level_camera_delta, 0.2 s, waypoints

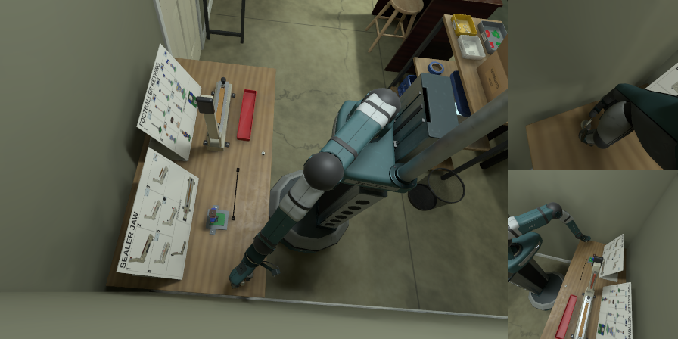R 41 1141 35, 13 97 -22, -87 0 -49, 17, tips 16 25 124, 16 69 125, 7 44 75. Base. Camera 1987, 7 91 40, 100 -7 0

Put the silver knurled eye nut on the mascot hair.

R501512499500500500495t500504499i500496499m500499500 B500500501
